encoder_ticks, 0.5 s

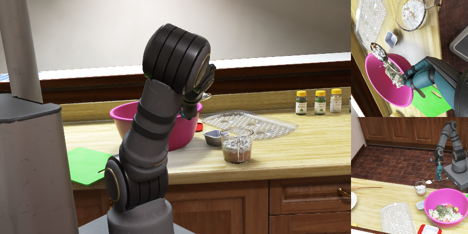R joints -79 -33 -54 132 14 27 112, 400 215 186, 32 95 -3, 19 -10 -98, 0, tips 13 33 104, 22 42 106, 6 42 105. Torso joints 523. Camera -325 -519 414, 67 70 -25, 71 -70 -6
1153,1673,1433,3549,2209,2359,3318,0,13,33,104,22,42,106,6,42,105,523

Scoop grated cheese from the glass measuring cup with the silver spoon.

1000,1843,1465,3470,2298,2271,3411,0,16,56,93,16,30,100,4,31,99,524
